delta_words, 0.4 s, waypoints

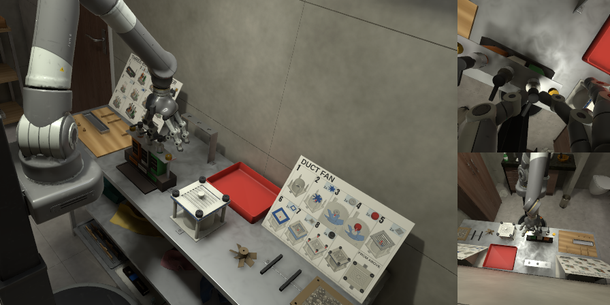R -162 756 1144, 0 100 1, 93 1 -37, 15, tips 0 -21 175, 30 94 177, 0 17 177, -30 99 175. Base. Camera 978, 7 57 82, 99 -13 0

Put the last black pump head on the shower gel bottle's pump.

R down 4 tipaway 0 close 14t500512495i500500500m500480492 B500500500
